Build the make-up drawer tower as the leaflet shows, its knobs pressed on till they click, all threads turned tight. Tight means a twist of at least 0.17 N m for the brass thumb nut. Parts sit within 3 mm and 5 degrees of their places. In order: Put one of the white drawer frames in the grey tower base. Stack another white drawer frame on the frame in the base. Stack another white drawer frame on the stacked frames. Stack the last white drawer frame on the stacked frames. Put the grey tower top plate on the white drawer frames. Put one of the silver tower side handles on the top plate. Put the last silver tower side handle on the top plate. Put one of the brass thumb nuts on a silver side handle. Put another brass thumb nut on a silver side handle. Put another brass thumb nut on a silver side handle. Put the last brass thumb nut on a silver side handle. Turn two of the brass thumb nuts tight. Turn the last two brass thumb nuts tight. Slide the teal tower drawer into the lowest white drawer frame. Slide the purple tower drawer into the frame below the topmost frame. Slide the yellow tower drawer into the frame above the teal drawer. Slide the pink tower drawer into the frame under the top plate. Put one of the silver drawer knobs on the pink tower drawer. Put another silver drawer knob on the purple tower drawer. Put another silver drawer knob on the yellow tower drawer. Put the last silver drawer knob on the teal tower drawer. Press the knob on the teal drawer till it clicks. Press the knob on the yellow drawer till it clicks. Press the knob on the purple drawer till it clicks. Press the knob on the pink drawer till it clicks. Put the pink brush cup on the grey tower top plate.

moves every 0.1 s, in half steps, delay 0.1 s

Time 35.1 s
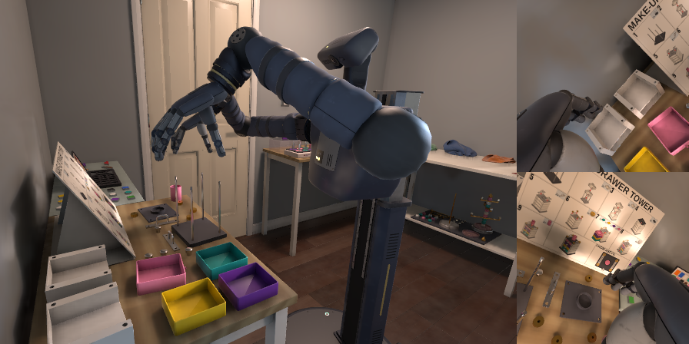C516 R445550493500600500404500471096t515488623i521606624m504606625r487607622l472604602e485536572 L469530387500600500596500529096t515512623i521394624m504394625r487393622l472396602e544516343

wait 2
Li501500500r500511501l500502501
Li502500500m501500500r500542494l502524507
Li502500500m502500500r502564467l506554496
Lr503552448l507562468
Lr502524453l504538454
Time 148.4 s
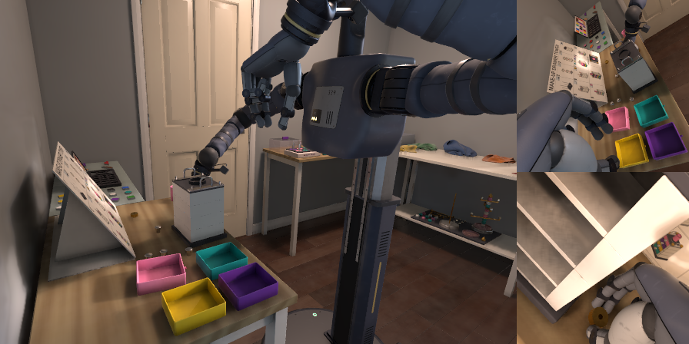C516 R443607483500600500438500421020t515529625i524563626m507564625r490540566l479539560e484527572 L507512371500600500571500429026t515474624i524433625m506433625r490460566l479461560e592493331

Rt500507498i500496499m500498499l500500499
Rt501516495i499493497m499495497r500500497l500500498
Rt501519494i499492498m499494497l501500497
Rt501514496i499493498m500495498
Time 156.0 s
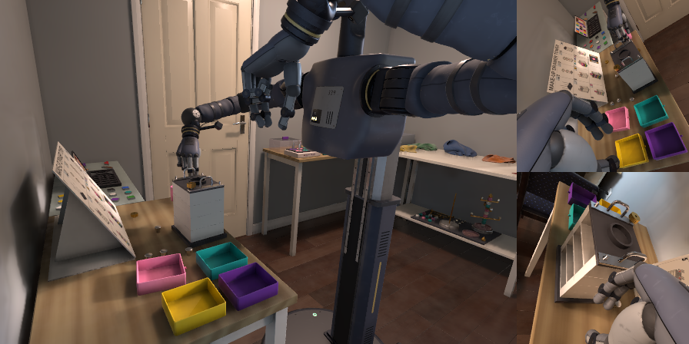C516 R446575494501600500512499401032t515523624i524570625m506571625r490540566l479539560e485510579 L507512371500600500571500429026t515474624i524433625m506433625r490460566l479461560e592493331

R493588531
R496568525
R498544516
R498522509
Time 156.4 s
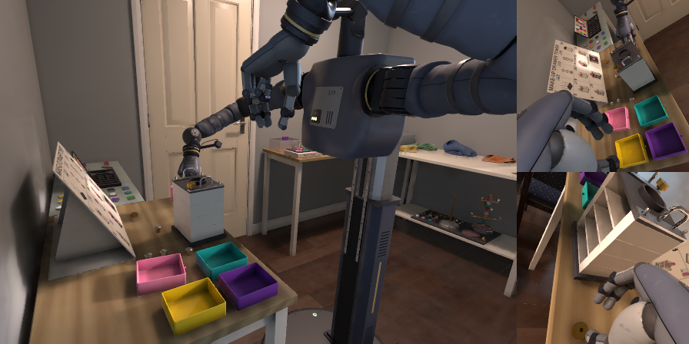C516 R445592500501600500512499401032t515523624i524570625m506571625r490540566l479539560e486515579 L507512371500600500571500429026t515474624i524433625m506433625r490460566l479461560e592493331

R500510503502500501500
R500502500
hold
hold
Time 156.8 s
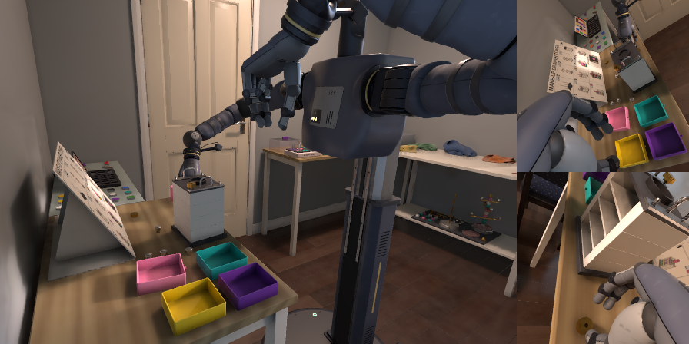C516 R445594500500600500512500401032t515523624i524570625m506571625r490540566l479539560e486516578 L507512371500600500571500429026t515474624i524433625m506433625r490460566l479461560e592493331

hold
R498512499e494500495
R496526499
R494540498
R494548498
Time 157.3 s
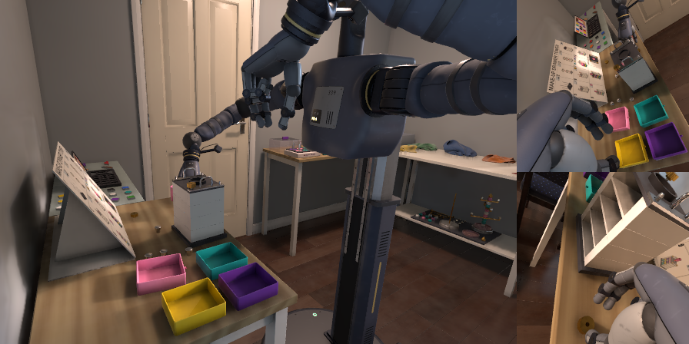C516 R444597500500600500512500401032t515523624i524570625m506571625r490540566l479539560e485516577 L507512371500600500571500429026t515474624i524433625m506433625r490460566l479461560e592493331

R496542499
R497530500
R497520500
R500512500
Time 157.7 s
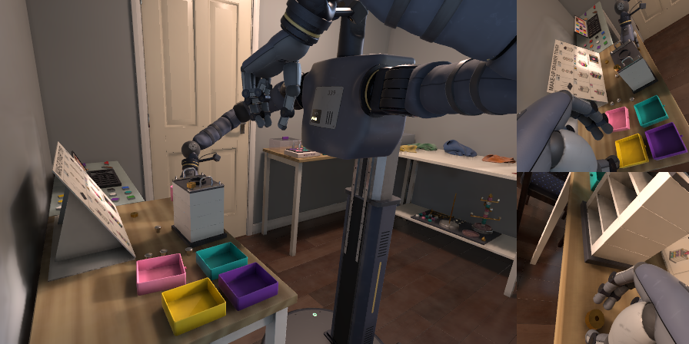C516 R443605500500600500512500401032t515523624i524570625m506571625r490540566l479539560e484521575 L507512371500600500571500429026t515474624i524433625m506433625r490460566l479461560e592493331

R500504500
hold
R500500500t500504500i500496500m500496500
Rt500505500i500495500
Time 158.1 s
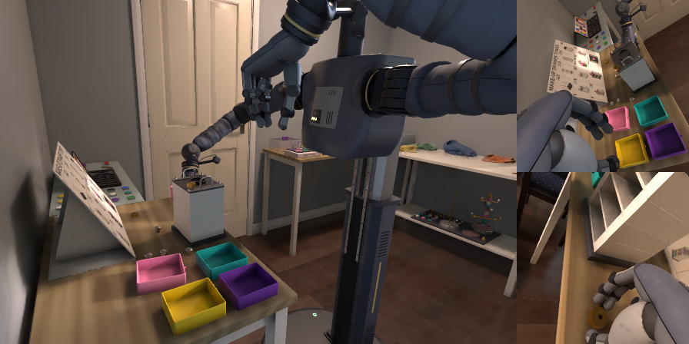C516 R443607500500600500512500401032t515523624i524570625m506570625r490540566l479539560e484522574 L507512371500600500571500429026t515474624i524433625m506433625r490460566l479461560e592493331

Ri500495500m500496500
Rt500504500i500495500m500496500
Rt500504500i500495500m500496500
Rt500504500i500495500m500496500
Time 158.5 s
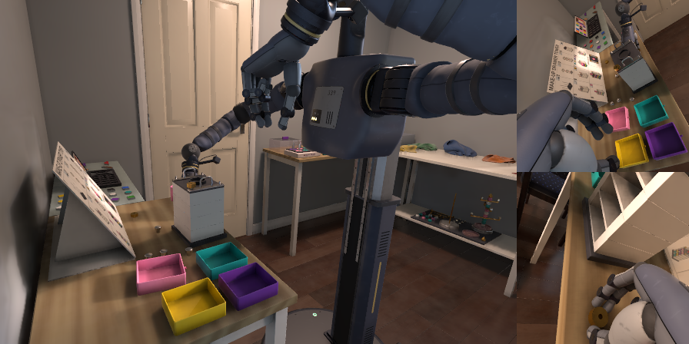C516 R443607500500600500512500401021t515528624i524564626m506565625r490540566l479539560e484522574 L507512371500600500571500429026t515474624i524433625m506433625r490460566l479461560e592493331

Rt500501500i500499500m499500500
Rt501508498i499497499m500497499r500500499l500500499
Rt502516495i498493497m500494497r500500497l500500497
Rt503521493i498490496m500491496
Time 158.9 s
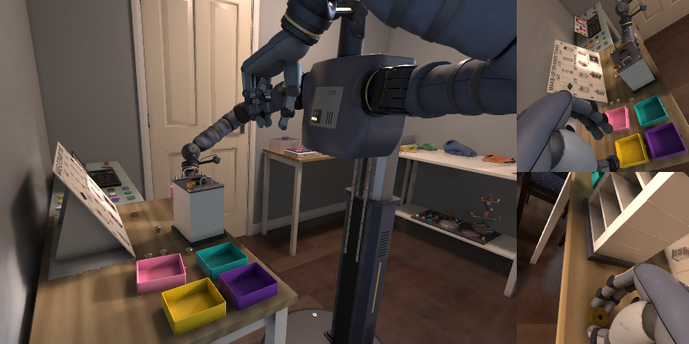C516 R443607500500600500512500401019t515529624i524562626m506564625r490540566l479539559e484522574 L507512371500600500571500429026t515474624i524433625m506433625r490460566l479461560e592493331

Rt502519494r500500497
Rt502519494i498489497m499491497r500500497l501501498
Rl501501498
Rm500491497r500500497l501501498
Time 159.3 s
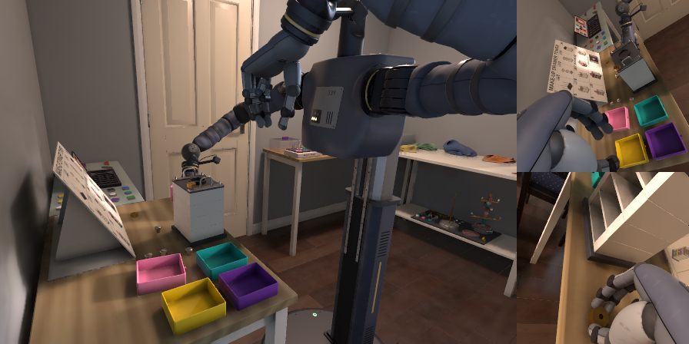C516 R443607500500600500512500401017t514531624i524562625m506563625r490540562l479540556e484522574 L507512371500600500571500429026t515474624i524433625m506433625r490460566l479461560e592493331

Rr500500497l500500498
R500498500
R500484500r500501497l500500498
R503464500
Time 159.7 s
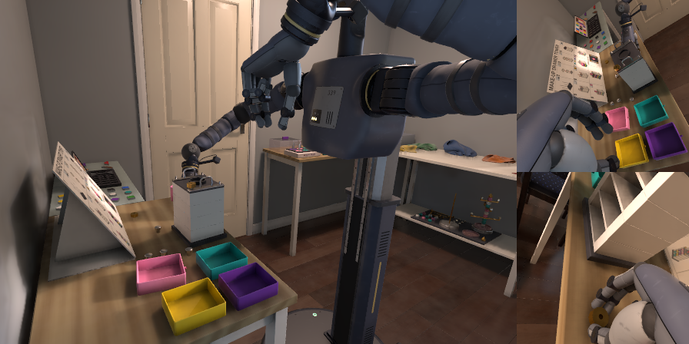C516 R443607500500600500512500401017t514531624i523562626m506563625r490540559l479540554e484522574 L507512371500600500571500429026t515474624i524433625m506433625r490460566l479461560e592493331

R514442498500498500500t502513496i499493497m500494497l500501498
R530428498500494500500r500501499
R545418498500492500500m500494498
R558414495500490500500i499493498r499501499l500501499
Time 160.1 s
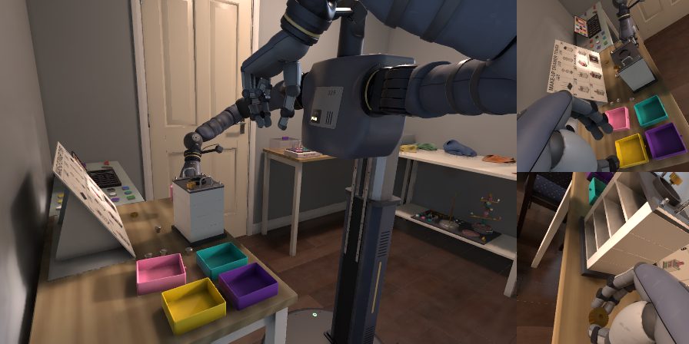C516 R447594500500600500515500401017t514530624i524562625m506563625r490541557l478541552e486516578 L507512371500600500571500429026t515474624i524433625m506433625r490460566l479461560e592493331

R560416492500488500500t503515496i499492498r499501499
R557420487498488499500t503517495m499492497
R553428476500486497500t503518494i498490497m499491496r500501500
R547434461500484497500t503519494
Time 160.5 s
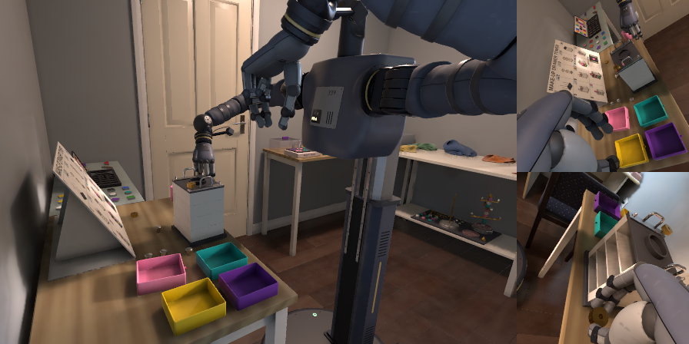C516 R459576497499600500523500403017t515531624i524562625m506563625r490542556l478542551e491507584 L507512371500600500571500429026t515474624i524433625m506433625r490460566l479461560e592493331

R539444444500482500500i498489497m500491496
R534452432500480500500e458520463
R527462419501478498500
R522468408500476497500
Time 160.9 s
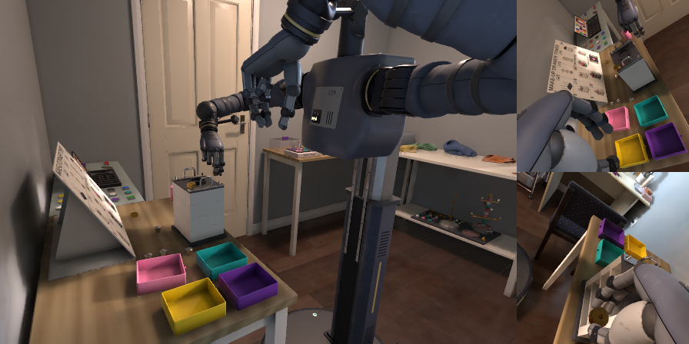C516 R468565485500600500536500407017t515531624i524562626m506563625r490543556l478542551e487508580 L507512371500600500571500429026t515474624i524433625m506433625r490460566l479461560e592493331

R520470401498476499500
R520470401499476502500
R521472404500476500500
R520478411500478500500e446516401
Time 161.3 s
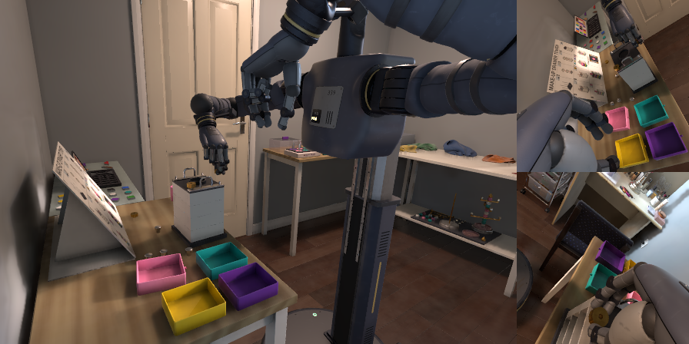C516 R472559464500600500552500415016t515531624i524561626m506563625r490543556l478542551e472517563 L507512371500600500571500429026t515474624i524433625m506433625r490460566l479461560e592493331

R513498439500484500500
R505514471
R502516494
R500506503497500500500
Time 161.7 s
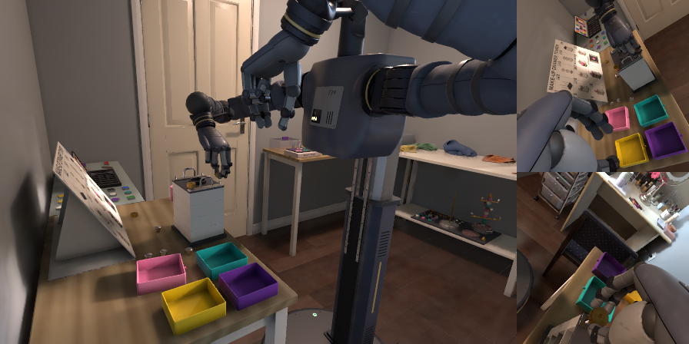C516 R474559453500600501560500420016t515531624i524561626m506563625r490543556l478542551e464520548 L507512371500600500571500429026t515474624i524433625m506433625r490460566l479461560e592493331

R500500503
hold
hold
hold
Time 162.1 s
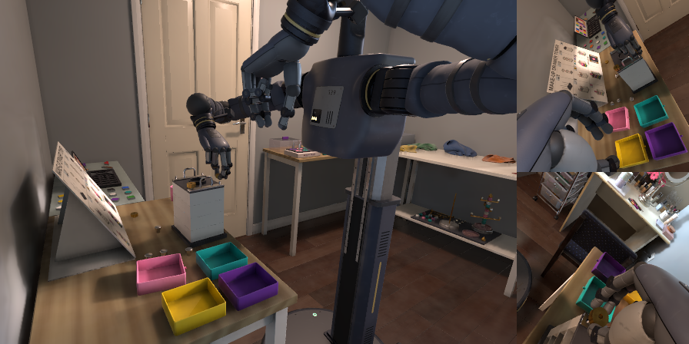C516 R474559453500600500560500420016t515531624i524561626m506563625r490543556l478542551e465520549 L507512371500600500571500429026t515474624i524433625m506433625r490460566l479461560e592493331

hold
R499502502
hold
R500504500500500497500
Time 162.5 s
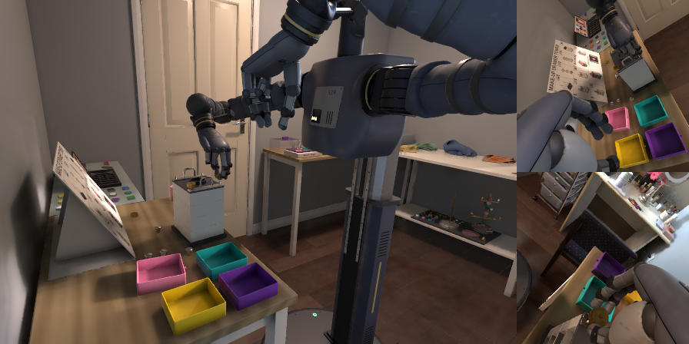C516 R474559453500600500560500420016t515531624i524561626m506563625r490543556l478542551e465520549 L507512371500600500571500429026t515474624i524433625m506433625r490460566l479461560e592493331

R500504500
R499506502500500497500
R499510502
R500512500
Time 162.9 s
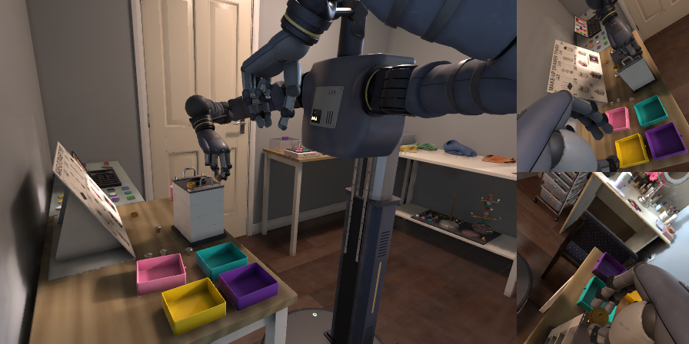C516 R474561453502600499560498420016t515531624i524561626m506563625r490543556l478542551e465521549 L507512371500600500571500429026t515474624i524433625m506433625r490460566l479461560e592493331

R500510500
R500508500
hold
hold
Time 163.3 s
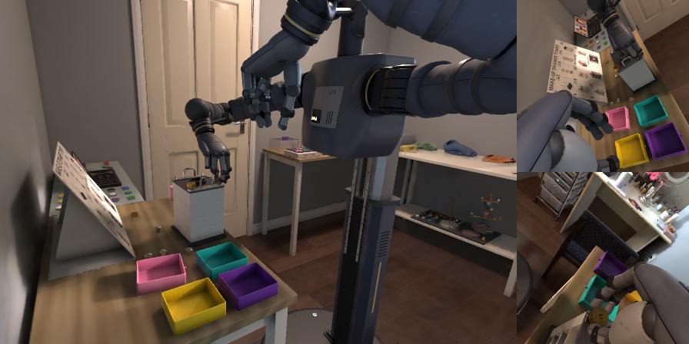C516 R474563454502600499560498420016t515531624i524561626m506563625r490543556l478542551e465522549 L507512371500600500571500429026t515474624i524433625m506433625r490460566l479461560e592493331

Rt501514496i498492497m500494498
Rt500505499i499497499m500498499
Rt500499500i500501500m500501500
Rt500498500i500502500m500502500
Rt500497500i500503500m500503500
Rt500496500i500504500m500504500
Ri500506500m500505500r500498503l501498502
Rt501498500i500504500m500502500r500498506l500499503
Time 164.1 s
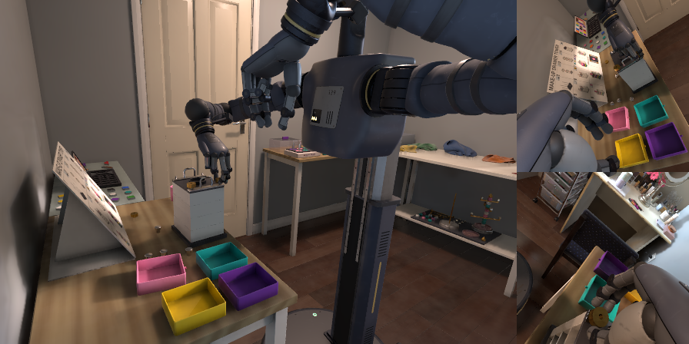C516 R474563453502600499560498420024t514527624i524565626m506567625r490543556l478542551e466522549 L507512371500600500571500429026t515474624i524433625m506433625r490460566l479461560e592493331

Rr500500505l501498506
Rr500500503l500499503
R500494500t500498500i499501500m500501501r500500502
R500464500r500500502l500500502
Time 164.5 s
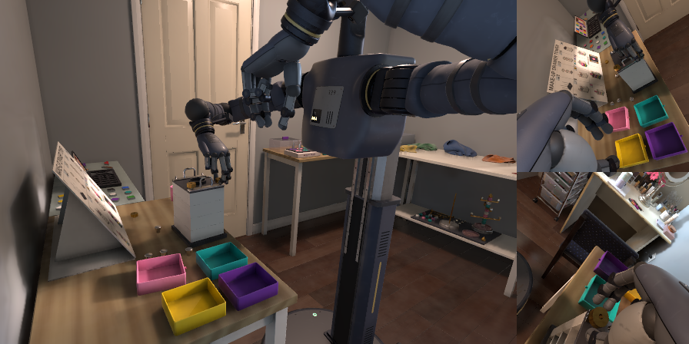C516 R474563453502600499560498420029t515525624i524569626m506569625r490542562l478540556e466522549 L507512371500600500571500429026t515474624i524433625m506433625r490460566l479461560e592493331

R498436506500502500500r500500502
R479440529500510500500m500501500r500500502
R459464557500518500500r500500502l500500502
R442484579500524500500
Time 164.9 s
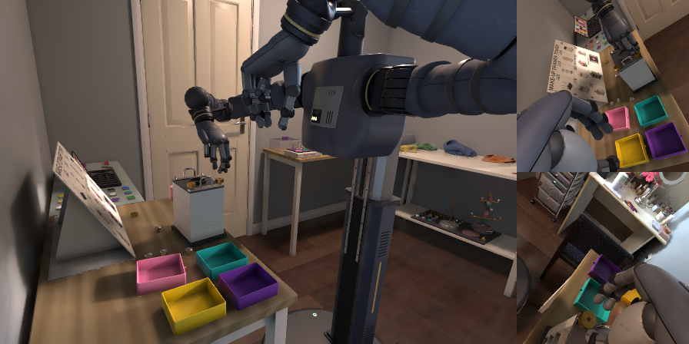C516 R472553456502600499558498418032t515523624i523570626m506570626r490541564l478540558e465518551 L507512371500600500571500429026t515474624i524433625m506433625r490460566l479461560e592493331

R434496588500526500500r500499501l501500501e543470578
R433500590500526500500r500499501e547466576
R433500587500526500500l501499501
R434502586502528501500
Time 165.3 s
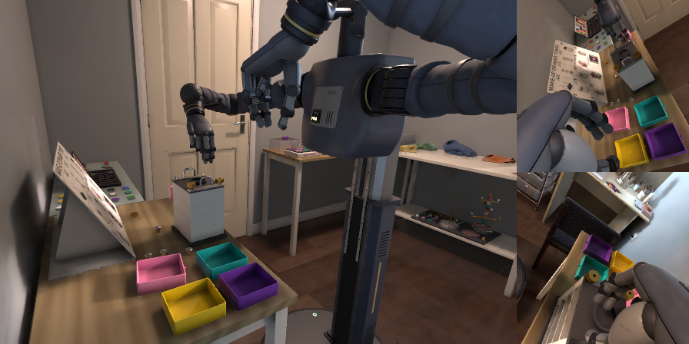C516 R459551474502600499542498409032t515523624i523570626m506571626r490541566l479540559e474512567 L507512372500600500571500429026t515474624i524433625m506433625r490460566l479461560e592493331

R437508585503528500500
R439520582503530500500
R443534575502532501500
R450550565502532501500
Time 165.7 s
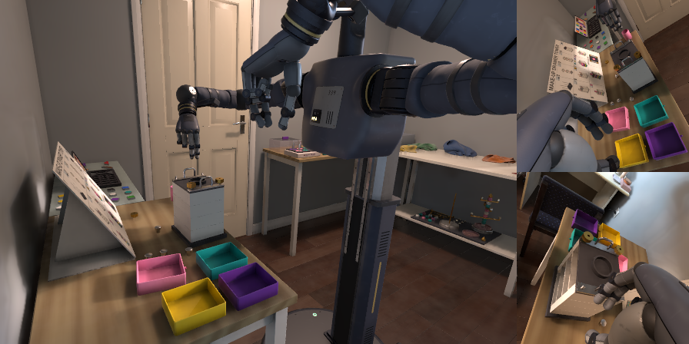C516 R446553491502600499522499402032t515523624i523570626m506571626r490540566l479539560e483507578 L507512371500600500571500429026t515474624i524433625m506433625r490460566l479461560e592493331

R457564557502534501500
R462580551502536501500
R465592547502536501500
R468598543499536502500
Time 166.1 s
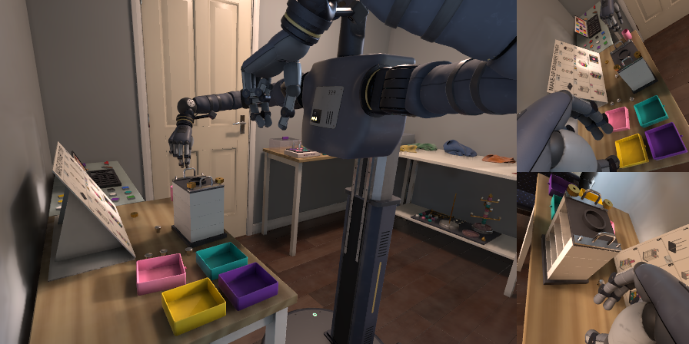C516 R436566504501600500497500400032t515523624i523570626m506571626r490540566l479539560e489506583 L507512371500600500571500429026t515474624i524433625m506433625r490460566l479461560e592493331

R469596542500536503500
R473586537502534501500
R478574531502530501500
R483552522500520503500
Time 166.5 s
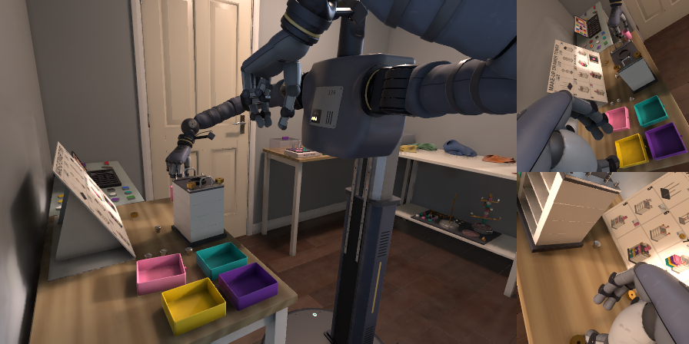C516 R429586513501600500471500404032t515523624i523570626m506571626r490540566l479539560e491508583 L507512371500600500571500429026t515474624i524433625m506433625r490460566l479461560e592493331

R489532514500512503500
R497514507500506500500
R499504502
hold
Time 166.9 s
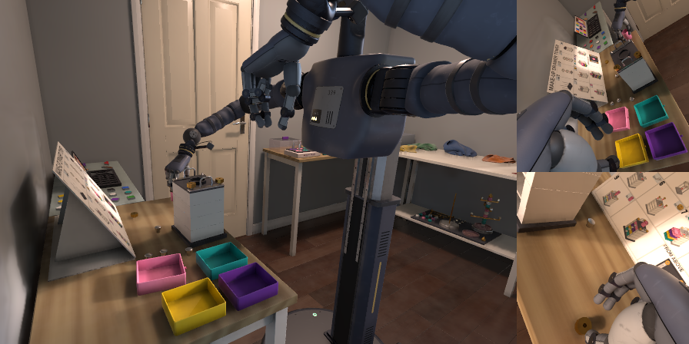C516 R427594517500600500461500408032t515523624i523570626m506571626r490540566l479539560e490511582 L507512371500600500571500429026t515474624i524433625m506433625r490460566l479461560e592493331

hold
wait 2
R500512500
R497526500
R497542500e489514488
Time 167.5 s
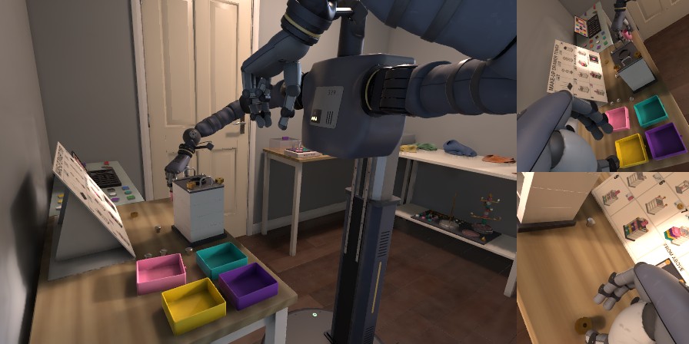C516 R427595517500600500461500408032t515523624i523570626m506571626r490540566l479539560e490511582 L507512371500600500571500429026t515474624i524433625m506433625r490460566l479461560e592493331

R496548502
R496542502
R499532502
R497520500
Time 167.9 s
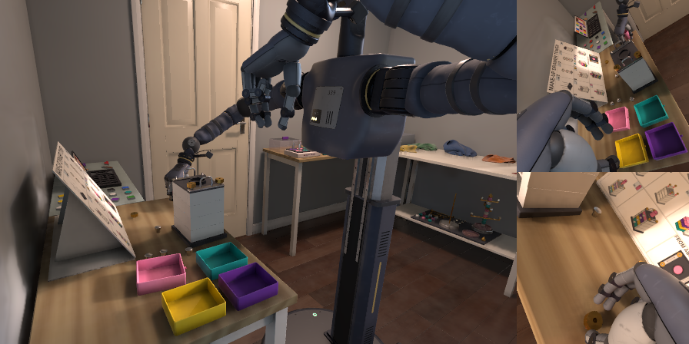C516 R426604517500600500461500408032t515523624i523570626m506571626r490540566l479539560e488515580 L507512371500600500571500429026t515474624i524433625m506433625r490460566l479461560e592493331

R499512502
hold
hold
Rt500504500i500495500m500495500
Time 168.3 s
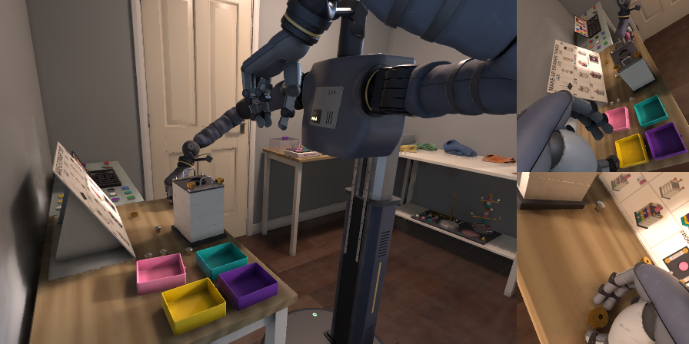C516 R425607517500600500461500408032t515523624i523570626m506571626r490540566l479539560e487517579 L507512371500600500571500429026t515474624i524433625m506433625r490460566l479461560e592493331

Rt500505500i500494500m500494500
Rt500505500i500494500
Rt500504500i500494500m500494500
Rt500504500i500494500m500494500
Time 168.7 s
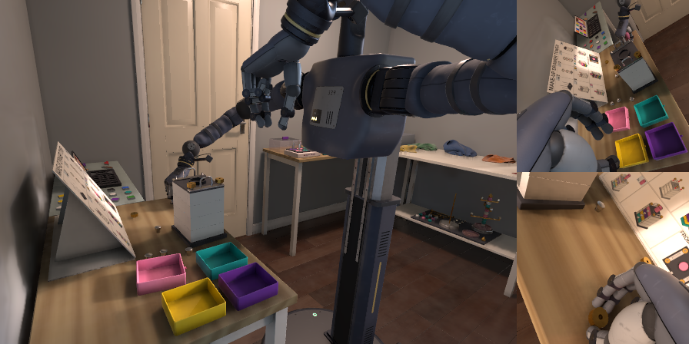C516 R425607517500600500461500408022t515528624i523564626m506565626r490540566l479539560e487517579 L507512371500600500571500429026t515474624i524433625m506433625r490460566l479461560e592493331

R500500500t500499500m500497500
Rt501508498i500496498m500497498r500500499l500500499
Rt502517495i499494497m500495496r500500497l500500497
Rt502523493i499492497m500492496l501500497
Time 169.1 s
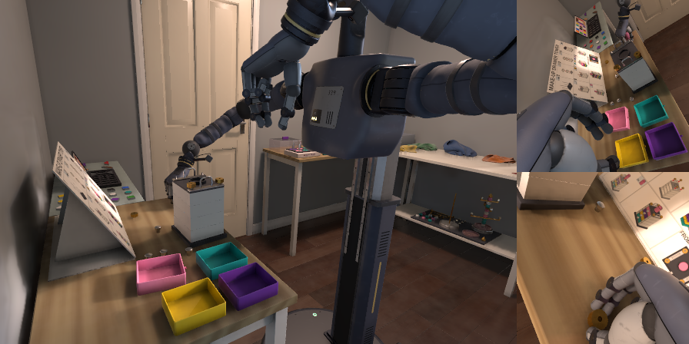C516 R425607517500600500461500408019t515527625i524560626m506562626r490540566l479539559e487517579 L507512371500600500571500429026t515474624i524433625m506433625r490460566l479461560e592493331

Rt502521493r500500497
Ri498490497m500490497r500500497l501501497
Rm499489496
Rt501518494r500500497
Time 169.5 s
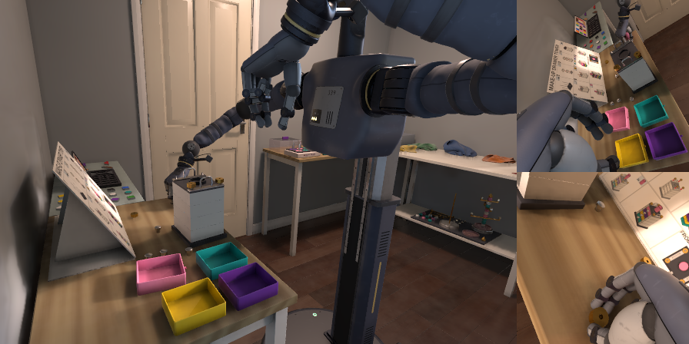C516 R425607517500600500461500408017t515531624i524561626m507563626r490540562l479539556e487517579 L507512371500600500571500429026t515474624i524433625m506433625r490460566l479461560e592493331

R500498500r500500497l500500498
R500484500
R500466497r500501497l500500498
R502444484500494500500
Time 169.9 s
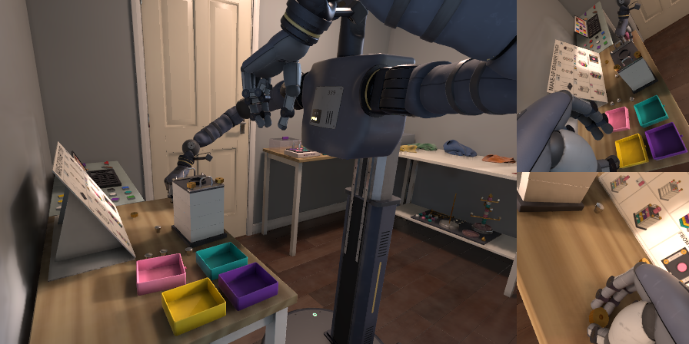C516 R425605517500600500461500408016t515531624i524561626m505563626r490540559l479540553e488516579 L507512371500600500571500429026t515474624i524433625m506433625r490460566l479461560e592493331

R509428466500486500500
R513420449500478500500r499501499l500501499
R517420437500474500500
R518422430500472500500
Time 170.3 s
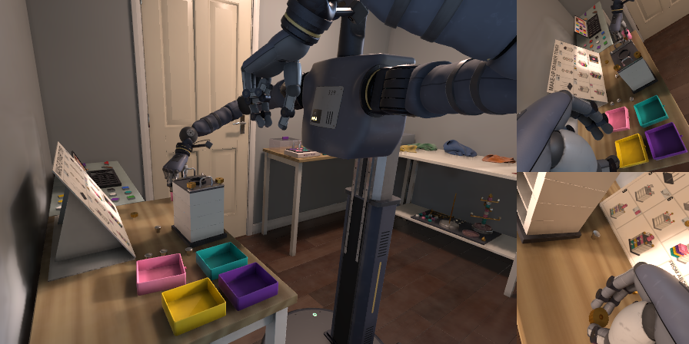C516 R427590509500600500472500404016t515531624i524561626m505563626r490541557l479540552e488512580 L507512371500600500571500429026t515474624i524433625m506433625r490460566l479461560e592493331

R518424430500470500500r500501499l500501499
R518426430500470500500
R517430427500470500500
R518436423498468499500e458502459
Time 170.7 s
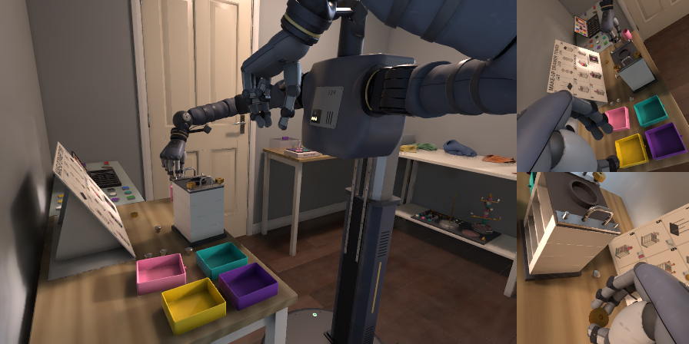C516 R431574494499600500493500400016t515531624i524561626m505563626r490542556l478541551e483512577 L507512371500600500571500429026t515474624i524433625m506433625r490460566l479461560e592493331

R520444421498466499500e455506451
R519450418500466500500e452510441
R521454417501466498500
R521458417500466500500
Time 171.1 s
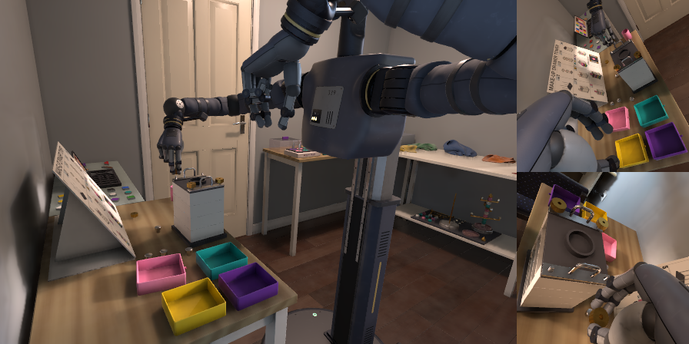C516 R435562477500600500518500402016t515531624i524561626m505563626r490542556l478541551e474514567 L507512371500600500571500429026t515474624i524433625m506433625r490460566l479461560e592493331

R520466421500468500500
R514488447500478500500
R507510475498490499500
R502516494
